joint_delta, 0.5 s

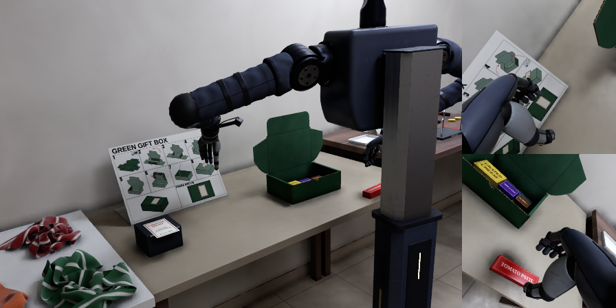R joints 22 76 -82 137 -8 -52 79, 296 -236 119, 0 0 -100, 96 27 0, 62, tips 15 9 124, 21 85 125, 4 85 125, -12 86 121, -28 87 110. L joints 21 75 -44 111 50 -42 30, 481 359 184, 0 0 -100, -98 21 0, 64, tips 15 -7 125, 21 -86 126, 4 -86 126, -12 -87 122, -27 -89 109. Torso joints 829. Base. Camera -951 813 658, 90 -33 -28, -36 -93 -7

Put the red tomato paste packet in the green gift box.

R441425494382406539550501t500500500i500500500m500500500r500500500l500500500 L500500500500500501500501t500500500i500500500m500500500r500500500 B500500500
